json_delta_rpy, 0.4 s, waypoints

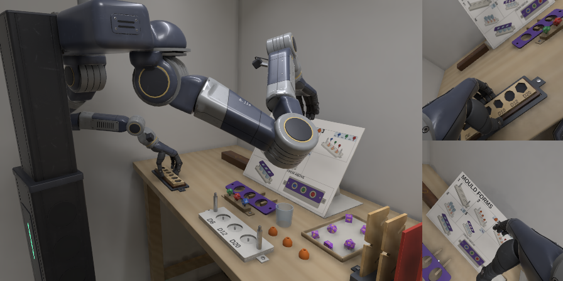R 525 -273 292, 0 0 -100, 100 0 0, 96, tips 15 -12 123, 21 106 124, 4 106 125, -13 107 122, -28 104 102. L 368 189 28, -3 -9 -100, -94 33 -1, 44, tips 15 -16 125, 20 -75 126, 4 -74 125, -13 -73 122, -28 -71 110. Base. Camera -293 -759 469, 66 70 -26, 72 -69 -1

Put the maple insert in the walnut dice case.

{"right": {"position": {"x": 0.1, "y": -0.1, "z": -0.1}}, "left": {"position": {"x": 0.0, "y": 0.0, "z": -0.2}, "rotation": {"roll": 0.0, "pitch": 0.1, "yaw": 0.0}, "grip": 0.58, "thumb": {"thumb_x": 0.0, "thumb_y": 4.7, "thumb_z": -0.1}, "index": {"index_x": 0.9, "index_y": -6.1, "index_z": 0.1}, "middle": {"middle_x": 0.1, "middle_y": -8.7, "middle_z": 0.1}, "ring": {"ring_x": 0.0, "ring_y": -8.5, "ring_z": 0.0}, "little": {"little_x": -0.1, "little_y": -12.7, "little_z": -0.7}}, "base": {"forward": -0.2, "left": 0.0, "turn_left": 0.0}}
